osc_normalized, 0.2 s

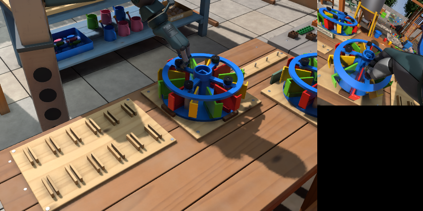R 331 -354 107, 26 5 -97, 26 -96 2, 0, tips 25 50 118, 19 54 124, 4 57 124. Base. Camera -51 -1188 680, 26 73 -64, 94 -34 0

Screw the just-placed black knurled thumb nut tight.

[-0.003, 0.000, 0.003, 0.000, 0.000, 0.000, 1.00, 0.002, -0.009, 0.001, 0.000, 0.000, 0.000, 0.000, 0.000, 0.000, 0.000, 0.000, 0.000]
